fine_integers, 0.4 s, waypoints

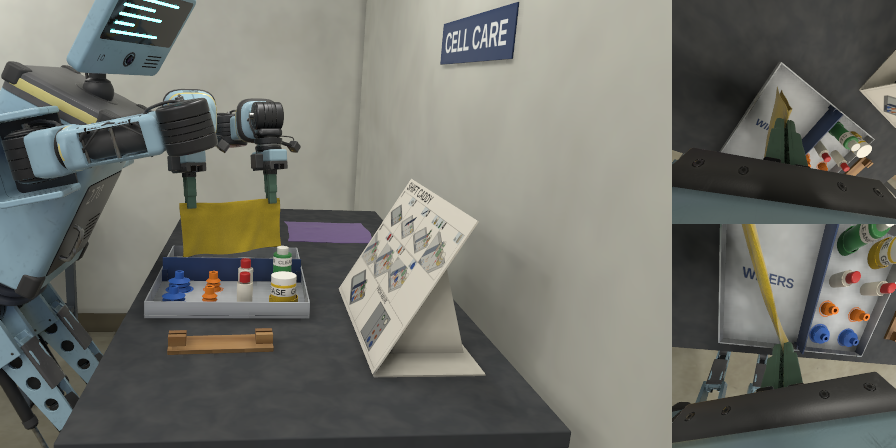R 337 -73 171, 8 -17 -98, 46 -87 19, 2. L 521 25 171, 8 -17 -98, 45 -87 18, 2. Base. Camera 571 -1493 462, 7 97 -22, 100 -6 5
33684,-7340,17128,28663,7169,588,233,52108,2505,17103,28772,6934,609,245,0,0,0

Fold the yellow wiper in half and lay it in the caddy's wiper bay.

33510,-9887,16888,28801,4014,401,308,53713,-4098,16950,28963,3785,350,313,2,-17,0
